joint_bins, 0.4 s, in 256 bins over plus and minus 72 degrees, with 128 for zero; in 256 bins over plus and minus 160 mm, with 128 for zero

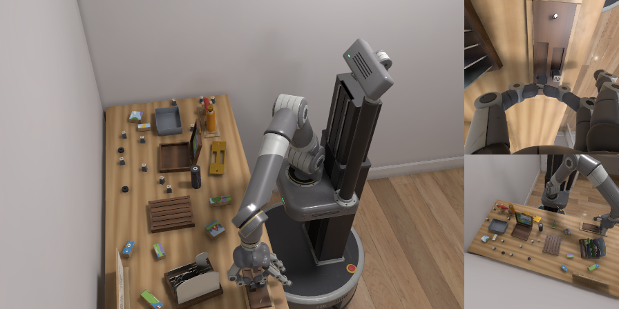R joints -38 22 20 90 -22 75 -144, 385 487 68, -4 15 -99, -100 1 4, 8, tips 0 -18 158, 30 105 171, 0 12 160, -30 110 169. Torso joints 513. Base. Camera 613 1255 1433, -14 -69 -71, -98 19 1

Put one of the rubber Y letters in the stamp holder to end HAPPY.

127 127 128 132 127 122 133 0 128 128 128 128 128 128 128 128 128 128 128 128 128 128 128 128
